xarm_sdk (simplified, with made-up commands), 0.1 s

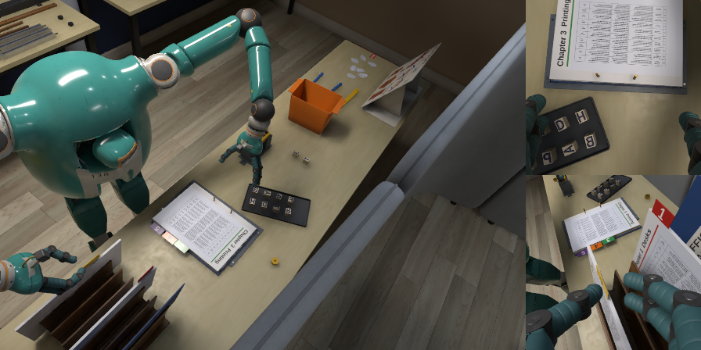R 400 -225 291, 1 71 -70, 99 -13 -11, 20, tips 0 -19 146, 12 18 147, -12 18 147. L 332 343 175, 9 -36 -93, -97 -22 -1, 126, tips 0 75 145, 12 -74 147, -12 -74 147. Base. Camera 870 -216 1152, -38 49 -78, 65 75 15
right.set_servo_cartesian([399.8, -225.1, 291.3, -171.1, -44.5, 76.3])
right.set_gripper_position(136)
right.move_thumb(0.0, -19.3, 145.7)
right.move_index(11.5, 18.0, 146.8)
right.move_middle(-11.5, 18.0, 147.1)
left.set_servo_cartesian([331.5, 342.9, 174.7, -179.4, -21.5, -77.3])
left.set_gripper_position(850)
left.move_thumb(0.0, 75.1, 145.4)
left.move_index(11.5, -74.0, 146.6)
left.move_middle(-11.5, -74.0, 146.6)
base.move(0.0, 0.0, 0.0)

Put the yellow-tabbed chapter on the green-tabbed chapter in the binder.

right.set_servo_cartesian([401.0, -254.1, 274.1, -176.4, -43.0, 85.0])
right.set_gripper_position(137)
right.move_thumb(0.0, -18.8, 145.6)
right.move_index(11.5, 17.2, 146.9)
right.move_middle(-11.5, 17.9, 147.1)
left.set_servo_cartesian([331.5, 343.1, 174.1, -179.4, -21.5, -77.3])
base.move(0.0, 0.1, 0.0)
